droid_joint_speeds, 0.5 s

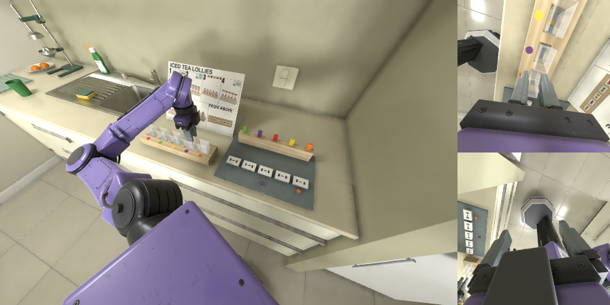R joints 150 63 74 120 79 139 -138, 327 -233 319, 0 0 -100, -57 -82 0, 94. L joints 127 115 73 124 27 148 71, 308 494 126, 0 0 -100, 86 52 0, 22. Torso joints 755. Head 46 50. Camera 103 56 567, 44 47 -77, 72 -69 0

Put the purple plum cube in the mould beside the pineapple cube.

[0.00, 0.00, 0.00, 0.00, 0.00, 0.00, 0.00, 0.00, 0.76, -0.53, -0.98, 0.22, 0.64, -0.57, 1.48, 0.73, 0.000, 0.00, 0.00]
